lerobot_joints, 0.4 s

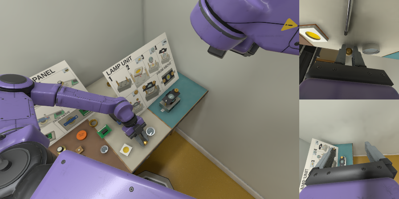R joints 149 23 71 111 57 107 65, 484 -70 466, 74 -27 -62, -34 -94 0, 94. L joints 81 62 62 124 89 51 97, 300 112 19, -26 -53 -81, 90 -44 0, 22. Torso joints 821. Base. Head 18 56. Camera 118 22 675, 53 17 -83, 31 -95 0
{"right_j1.pos": 148.6, "right_j2.pos": 22.7, "right_j3.pos": 71.4, "right_j4.pos": 110.6, "right_j5.pos": 56.9, "right_j6.pos": 107.2, "right_j7.pos": 65.1, "right_grip.pos": 100, "left_j1.pos": 81.4, "left_j2.pos": 61.6, "left_j3.pos": 61.6, "left_j4.pos": 124.1, "left_j5.pos": 89.2, "left_j6.pos": 50.9, "left_j7.pos": 96.6, "left_grip.pos": 24, "t1.pos": 820.8, "forward.pos": 0.0, "left.pos": 0.0, "turn_left.pos": 0.0, "pan.pos": 18.1, "tilt.pos": 55.9}

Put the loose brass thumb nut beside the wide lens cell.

{"right_j1.pos": 148.6, "right_j2.pos": 22.7, "right_j3.pos": 71.4, "right_j4.pos": 110.6, "right_j5.pos": 56.9, "right_j6.pos": 107.2, "right_j7.pos": 65.1, "right_grip.pos": 100, "left_j1.pos": 81.3, "left_j2.pos": 61.6, "left_j3.pos": 61.6, "left_j4.pos": 124.0, "left_j5.pos": 89.2, "left_j6.pos": 50.9, "left_j7.pos": 96.6, "left_grip.pos": 40, "t1.pos": 820.8, "forward.pos": 0.0, "left.pos": 0.0, "turn_left.pos": 0.0, "pan.pos": 18.1, "tilt.pos": 55.9}
